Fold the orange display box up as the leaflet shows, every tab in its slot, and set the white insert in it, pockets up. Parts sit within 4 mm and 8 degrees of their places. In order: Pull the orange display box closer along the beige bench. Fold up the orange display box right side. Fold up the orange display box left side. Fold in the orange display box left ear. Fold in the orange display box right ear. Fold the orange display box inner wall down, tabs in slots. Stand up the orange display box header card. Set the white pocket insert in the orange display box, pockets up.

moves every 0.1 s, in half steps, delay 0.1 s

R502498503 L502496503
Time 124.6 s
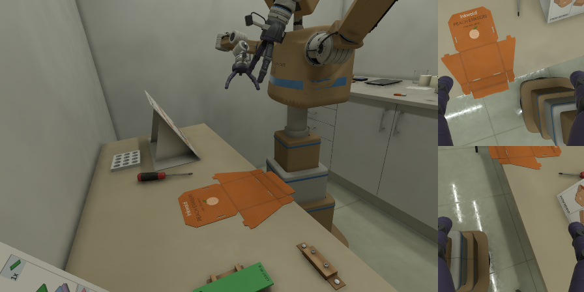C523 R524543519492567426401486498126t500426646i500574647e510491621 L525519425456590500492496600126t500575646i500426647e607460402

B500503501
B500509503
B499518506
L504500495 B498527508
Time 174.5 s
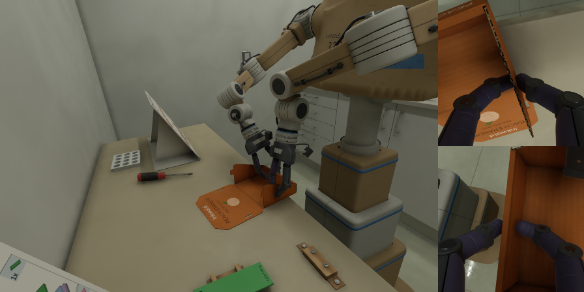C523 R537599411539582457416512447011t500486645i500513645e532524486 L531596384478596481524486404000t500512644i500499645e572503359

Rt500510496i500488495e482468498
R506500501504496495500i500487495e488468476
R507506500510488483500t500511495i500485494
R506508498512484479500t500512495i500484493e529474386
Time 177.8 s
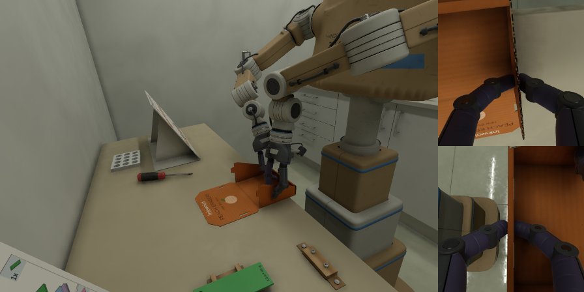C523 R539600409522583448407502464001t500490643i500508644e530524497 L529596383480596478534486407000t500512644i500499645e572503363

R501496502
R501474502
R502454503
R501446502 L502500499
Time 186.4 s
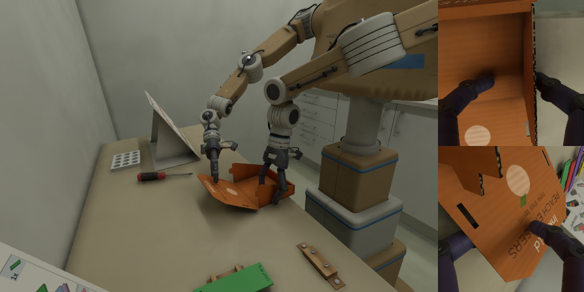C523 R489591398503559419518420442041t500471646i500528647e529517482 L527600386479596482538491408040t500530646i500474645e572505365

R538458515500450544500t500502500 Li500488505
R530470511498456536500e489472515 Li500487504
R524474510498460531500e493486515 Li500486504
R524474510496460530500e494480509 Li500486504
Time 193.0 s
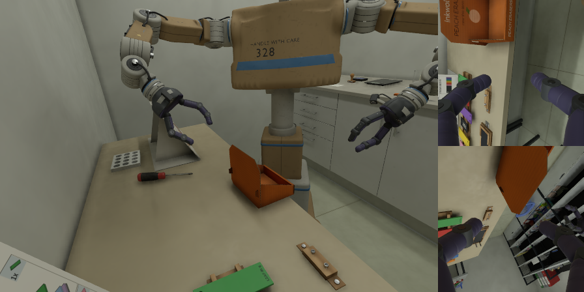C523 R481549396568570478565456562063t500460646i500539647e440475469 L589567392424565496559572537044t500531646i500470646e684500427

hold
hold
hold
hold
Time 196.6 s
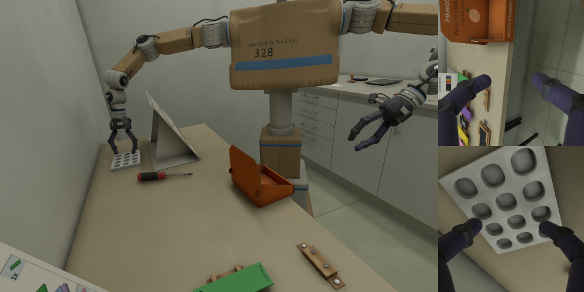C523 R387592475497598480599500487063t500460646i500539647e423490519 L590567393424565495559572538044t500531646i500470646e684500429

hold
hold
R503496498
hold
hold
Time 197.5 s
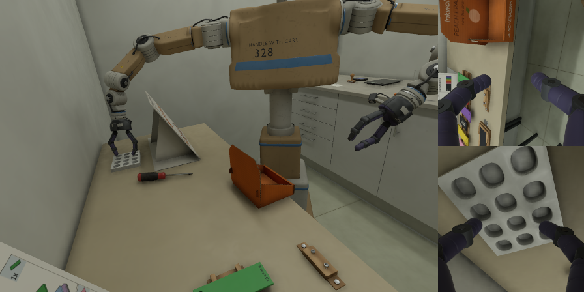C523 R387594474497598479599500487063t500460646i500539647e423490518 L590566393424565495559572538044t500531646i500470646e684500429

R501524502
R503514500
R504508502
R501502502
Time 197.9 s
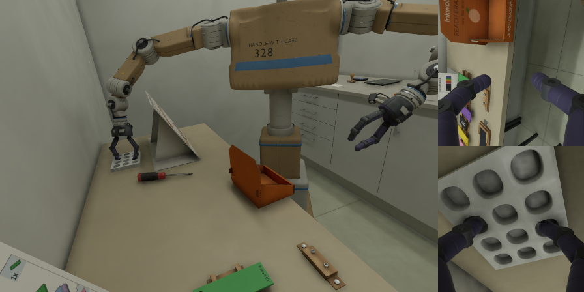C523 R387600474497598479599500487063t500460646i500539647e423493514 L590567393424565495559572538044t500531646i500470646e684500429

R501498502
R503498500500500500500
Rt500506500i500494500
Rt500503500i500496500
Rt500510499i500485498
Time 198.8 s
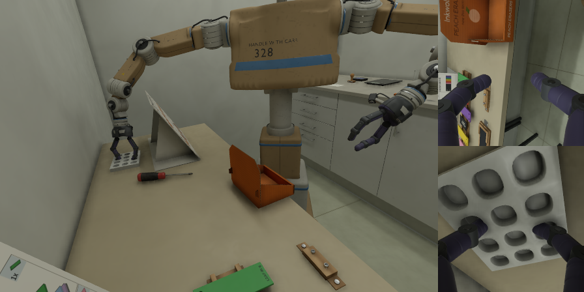C523 R387600474497598479599500487046t500467645i500530646e423494514 L590567393424565495559572538044t500531646i500470646e684500429

Rt500523494
R503494500t500522494i500469490
R503488500t500521495i500470491
R503478500t500519495i500472491
R505462497t500518495
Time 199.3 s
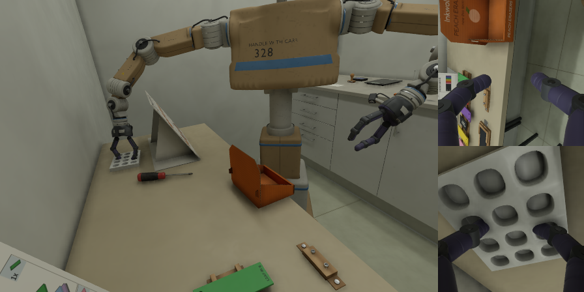C523 R387599474497598479599500487046t500469645i500531646e423493515 L590567393424565495559572538044t500531646i500470646e684500429

R508446487t500517495i500474492
R513446476t500517496i500475493
R512454469t500516496
R508474480
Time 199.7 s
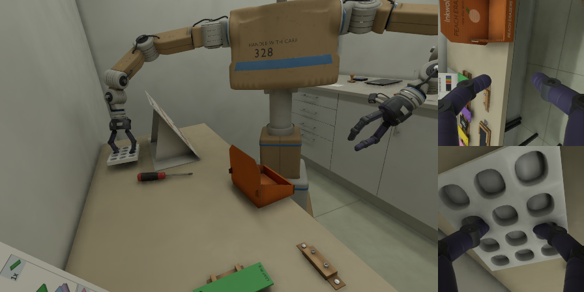C523 R388589470497598479599500487046t500469646i500531646e423489518 L590566393424565495559572538044t500531646i500470646e684500429

R505488494
Ri500476493
hold
R504494495
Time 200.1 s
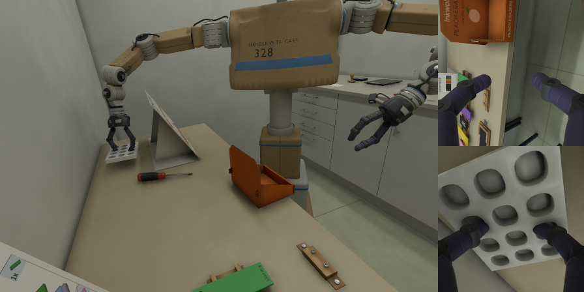C523 R389587468497598479599500487046t500468646i500531646e423489517 L590567393424565495559572538044t500531646i500470646e684500429

R519486462497498500500
R533474425496498498500
R541468409496498498500
R543468406496496498500
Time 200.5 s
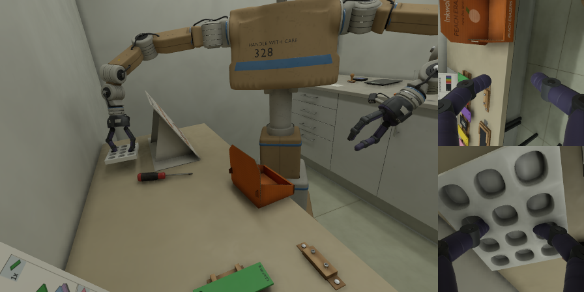C523 R392585460498597478599499487046t500468646i500531646e423488514 L590566393424565495559572538044t500531646i500470646e684500429

R541468409496496498500
R541468409496496498500
R543468408496496498500
R543468408494498499500
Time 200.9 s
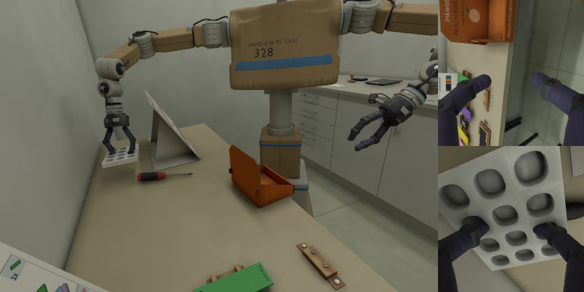C523 R402578437501597475600497491046t500468646i500531646e424487498 L590567393424565495559572538044t500531646i500470646e684500429

R542468411496498501500
R545468412496496501500
R553466416496496498500
R562466424496496498500e528484439
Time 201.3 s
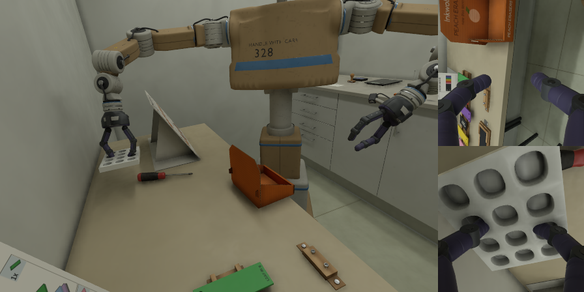C523 R411572419501596472600497493046t500468646i500531646e427486487 L590567393424565495559572538044t500531646i500470646e684500429

R573464434494498499500
R583466448494498499500
R592466464494496499500
R597468481496496498500
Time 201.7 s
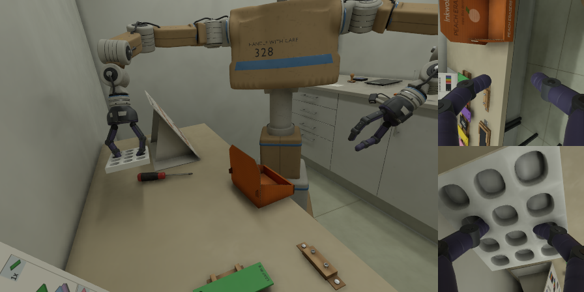C523 R426566404503595469600495495046t500468646i500531646e432482478 L590567393424565495559572538044t500531646i500470646e684499429

R599470494496496498500
R603472503496496498500
R603474510496496498500e506488491
R601474514498496497500e512486482
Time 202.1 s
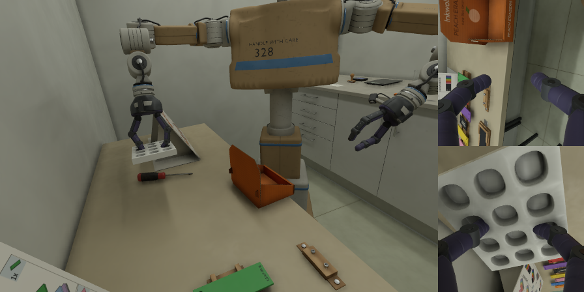C523 R451559402505594466600494498046t500468646i500531646e433480476 L590567393424565495559572538044t500531646i500470646e684500429

R601476514498496497500e514490478
R602480516496496498500e519490472
R602482516496496498500
R600484517498496497500
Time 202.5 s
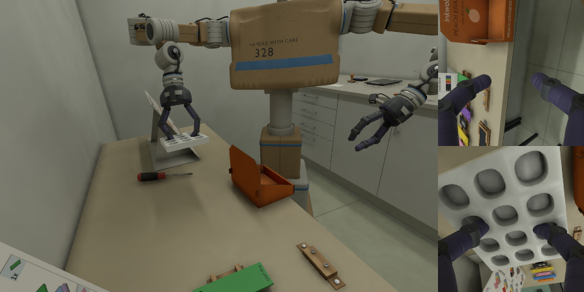C523 R473554405507593463600493501046t500468646i500531646e437477471 L590567393424565495559572538044t500531646i500470646e684500429

R602488519498496497500
R603490518498496497500
R605494521498498497500
R601496522e564488442
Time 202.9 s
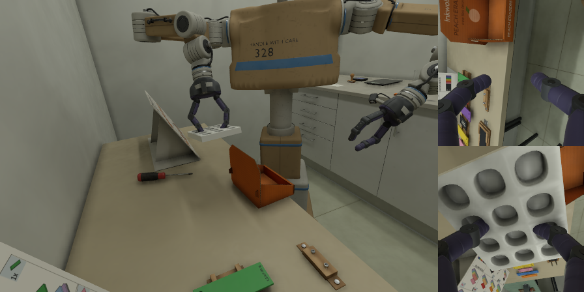C523 R496552409509592461600492503046t500468646i500531646e446476460 L590567393424565495559572538044t500531646i500470646e684500429

R603500520e580474441
R602506519e592474442
R598516514e589494449
R593528503
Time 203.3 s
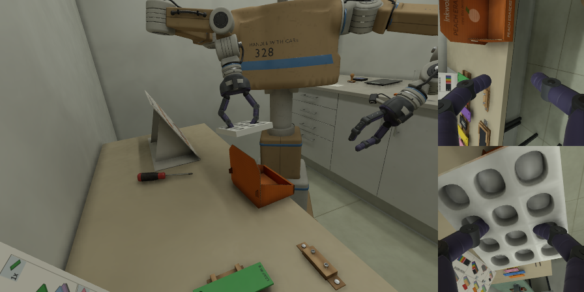C523 R515553412509592461600491503046t500468646i500531646e460472451 L590567393424565495559572538044t500531646i500470646e684500429

R564550484
R531568468
R502568462
R486558463
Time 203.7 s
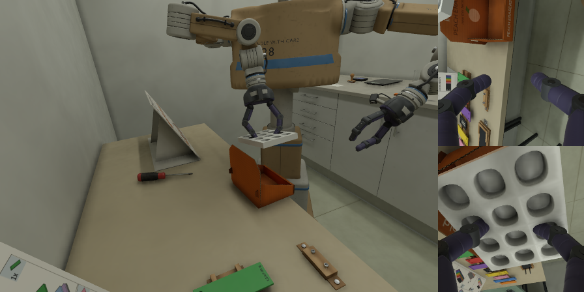C523 R530564409509592462600491503046t500468646i500531646e475479443 L590567393424565495559572538044t500531646i500470646e684500429

R483542473
R487528482
R493512493
R496502501
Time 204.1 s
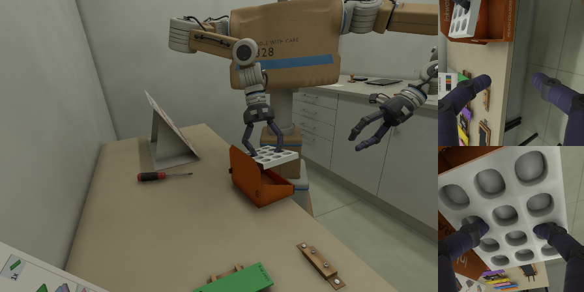C523 R528574402509592462600491503046t500468646i500531646e475487443 L590567393424565495559572538044t500531646i500470646e684500429

hold
hold
hold
hold
hold
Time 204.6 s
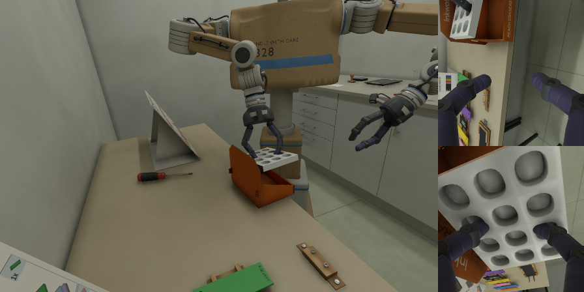C523 R528575402510592461600491503046t500468646i500531646e474488443 L590567393424565495559572538044t500531646i500470646e684500429

R495498506
hold
hold
hold
R492510506492498499500
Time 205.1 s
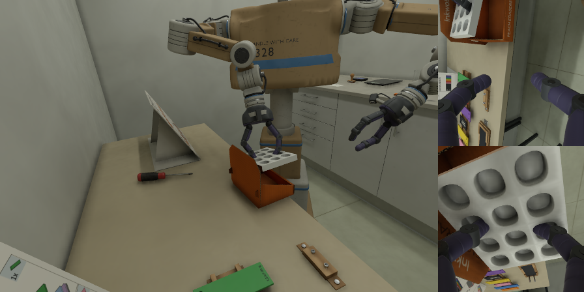C523 R527575402510592461600491503046t500468646i500531646e474488443 L590567393424565495559572538044t500531646i500470646e684500429

R487522509484498494500
R485526510484500492500
R486526505488500494500
R484524499490500497500
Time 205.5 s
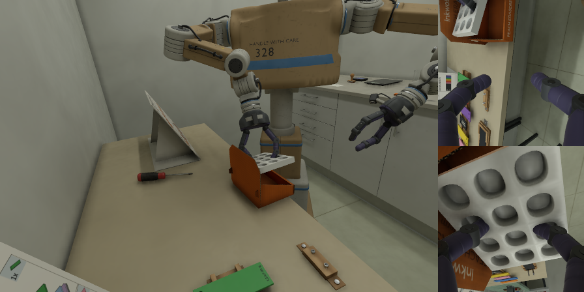C523 R525579403513588454599488505046t500468646i500531646e468492446 L590567393424565495559572538044t500531646i500470646e684500429

R482518496493500497500
R487506499
R494500502
hold
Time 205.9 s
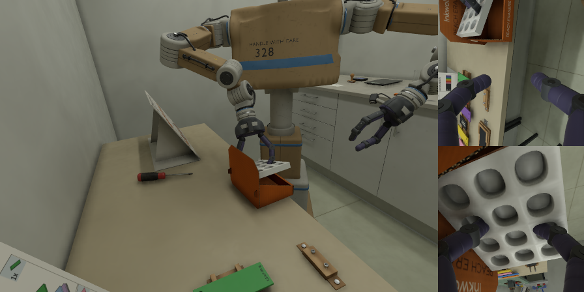C523 R522583402514585450599487506046t500468646i500531646e464496448 L590567393424565495559572538044t500531646i500470646e684500429

hold
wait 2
R500500503499500498500
R500506503499502498500
R500516503
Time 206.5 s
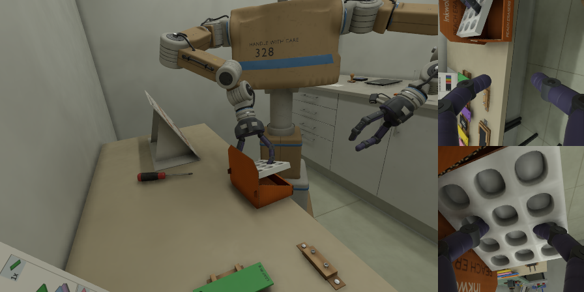C523 R523584402515585450599486506046t500468646i500531646e464497448 L590567393424565495559572538044t500531646i500470646e684500429

R500522503
R500524503504500502500
R500526503511500505500
R500526500516500506500
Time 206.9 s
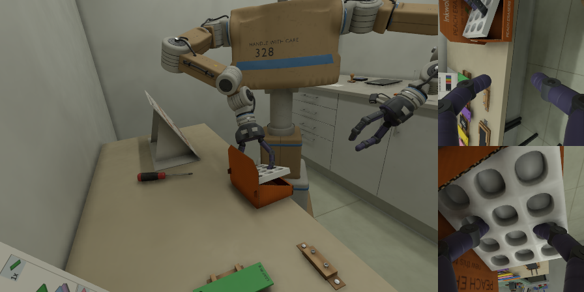C523 R523589402514586451599486505046t500468646i500531646e465500448 L590567393424565495559572538044t500531646i500470646e684500429

R502524499520500508500
R499522498521500509500
R500520500521500509500
R500518500520500511500
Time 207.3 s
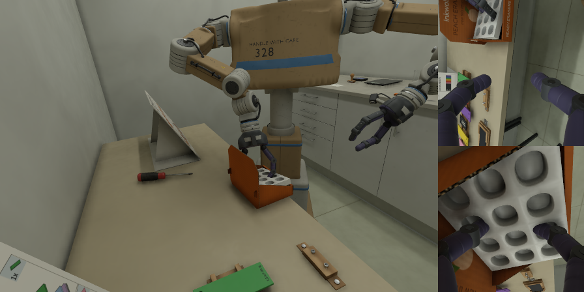C523 R523595401509593463600491503046t500468646i500531646e473501446 L590567393424565495559572538044t500531646i500470646e684500429

R500516500519500509500
R500512500515500507500
R500506500511500505500
R498502501
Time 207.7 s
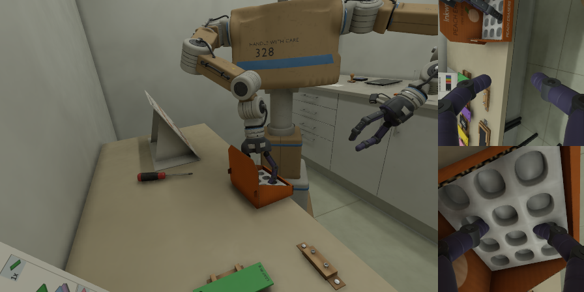C523 R523599401503597476600497503046t500468646i500531646e482503443 L590567393424565495559572538044t500531646i500470646e684500429

R497502502501500502500
R494500502
R490500500
R486500498
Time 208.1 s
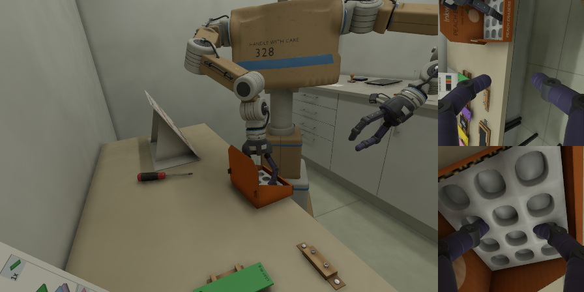C523 R523600401501598479600499503046t500469645i500531646e484503443 L590567393424565495559572538044t500531646i500470646e684500429

R482498496
R482498496
R485500496t500512498i500482496
R490498500t500504499i500494499
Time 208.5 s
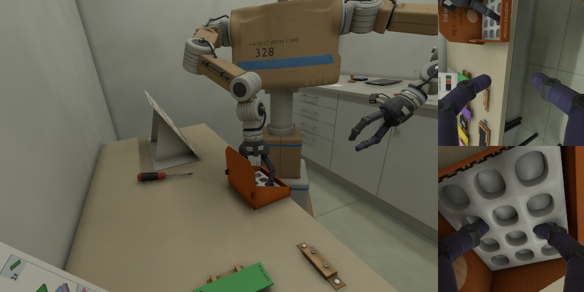C523 R520600399501598479600499503046t500469645i500531646e483503443 L590567393424565495559572538044t500531646i500470646e684500429

Rt500499500i500501500
Rt500497500i500503500
Rt500497500
hold
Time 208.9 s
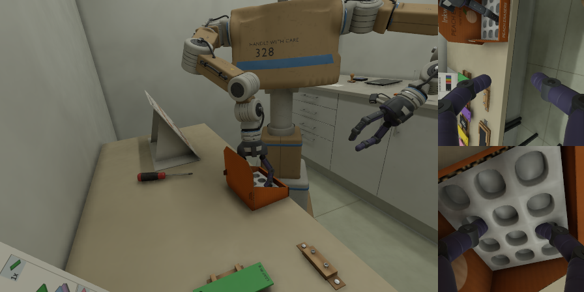C523 R519600399501598479600499503051t500467646i500534646e482502443 L590567393424565495559572538044t500531646i500470646e684500429

Rt500498500
Ri500501500
Rt500498500i500502500
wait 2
R500488503
R500480503
R500468503
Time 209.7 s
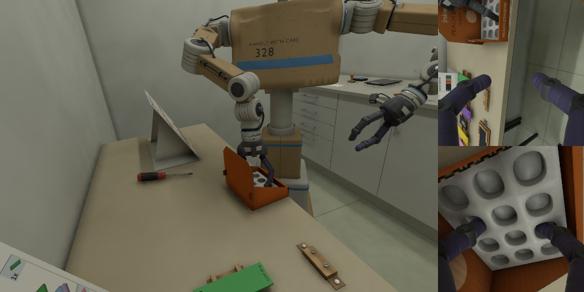C523 R519599399501598479600499503055t500464645i500536646e482502443 L590567393424565495559572538044t500531646i500470646e684500429

R502454506t500501500i500499500
R504432509t500500501i500499500e493454493
R507418517i500500501
R508426543493500500500t500499500
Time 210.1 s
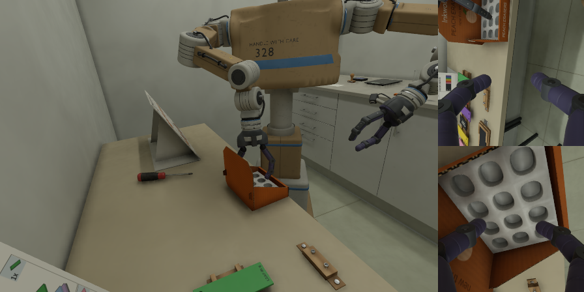C523 R520589400502598478600499503055t500464646i500535646e480495443 L590567393424565495559572538044t500531646i500470646e684500429

R510442566484500499500
R510452576480500499500
R511452578480500499500e494464499
R514450578479500498500e523438491
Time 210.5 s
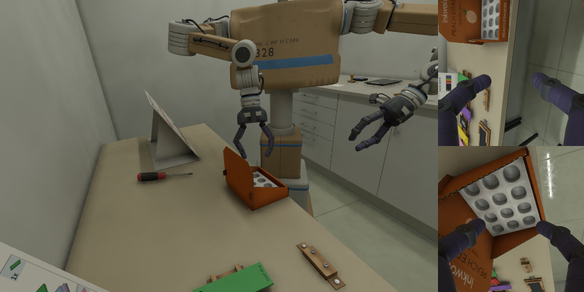C523 R522576411502595468600499503056t500463646i500536647e473488444 L590567393424565495559572538044t500531646i500470646e684500429

R512456572480500499500e549424490
R505472548e544446493
hold
hold
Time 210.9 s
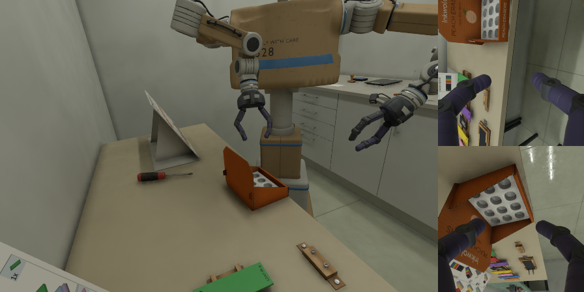C523 R524567424503590456600498503056t500463646i500536647e480475442 L590567393424565495559572538044t500531646i500470646e684500429

hold
hold
hold
hold
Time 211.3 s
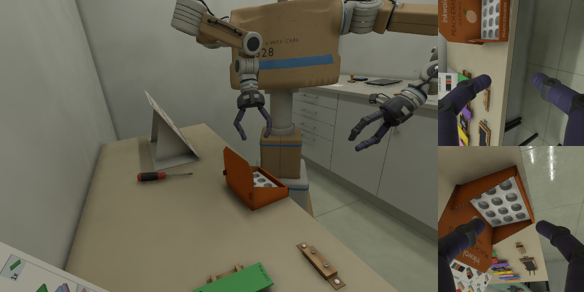C523 R524567424503590456600498503056t500463646i500536647e480475442 L590567392424565495559572538044t500531646i500470646e684500429

hold
R498498504
hold
hold
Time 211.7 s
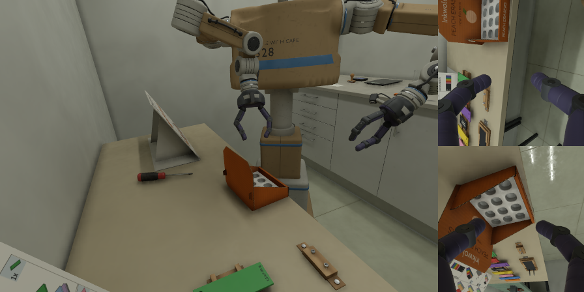C523 R524567425503590456600498503056t500463646i500536647e480475442 L590567393424565495559572538044t500531646i500470646e684500429

hold
hold
hold
hold
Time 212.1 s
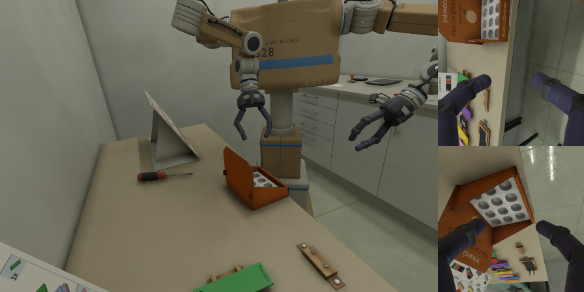C523 R524567425503590456600498503056t500463646i500536647e480475442 L590567393424565495559572538044t500531646i500470646e684500429

hold
hold
hold
hold
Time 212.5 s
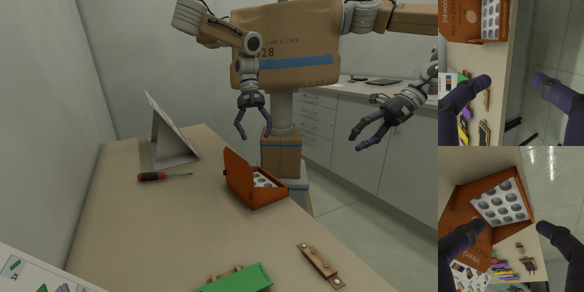C523 R524567425503590456600498503056t500463646i500536647e480475442 L590567393424565495559572538044t500531646i500470646e684500429

done
